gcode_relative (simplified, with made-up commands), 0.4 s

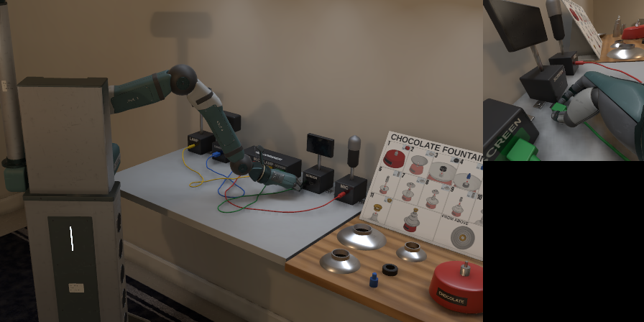R 218 -705 13, 63 -48 -60, -59 -80 2, 9, tips 16 28 124, 16 60 125, 7 44 68. Base. Camera -1898 -507 946, 93 0 -37, 0 -100 1

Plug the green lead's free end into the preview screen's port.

G91 G1 X0.2 Y-3.0 Z-0.1 A0.0 B0.0 C0.0 S0.0
M100 (thumb) -0.7 -2.5 1.1
M100 (index) -0.6 2.3 1.2
